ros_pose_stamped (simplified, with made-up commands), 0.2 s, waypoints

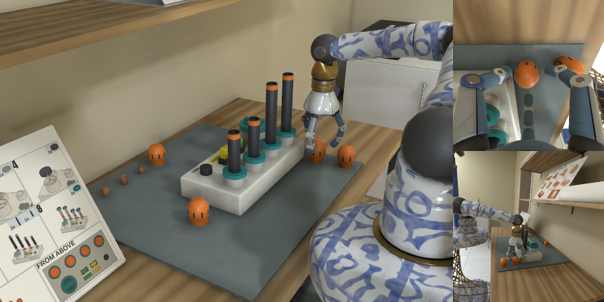R 402 -377 885, 0 1 -100, -86 50 0, 64, tips 0 -40 146, 34 20 147, -34 20 147. Base. Camera -24 709 1433, 50 -74 -45, -84 -55 -2
pose: {position: {x: 0.4017, y: -0.3772, z: 0.8849}, orientation: {x: -0.498, y: 0.867, z: 0.002, w: 0.003}}
gripper: {position: 0.0635}
thumb: {thumb_x: 0.0000, thumb_y: -0.0400, thumb_z: 0.1463}
index: {index_x: 0.0343, index_y: 0.0195, index_z: 0.1468}
middle: {middle_x: -0.0344, middle_y: 0.0200, middle_z: 0.1467}
base: {forward: 0.0000, left: 0.0000, turn_left: 0.000}

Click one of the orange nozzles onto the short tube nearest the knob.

pose: {position: {x: 0.4027, y: -0.3779, z: 0.8823}, orientation: {x: -0.498, y: 0.867, z: 0.000, w: 0.001}}
gripper: {position: 0.0641}
thumb: {thumb_x: 0.0000, thumb_y: -0.0405, thumb_z: 0.1464}
index: {index_x: 0.0346, index_y: 0.0200, index_z: 0.1464}
middle: {middle_x: -0.0347, middle_y: 0.0204, middle_z: 0.1465}
base: {forward: 0.0000, left: -0.0001, turn_left: 0.000}
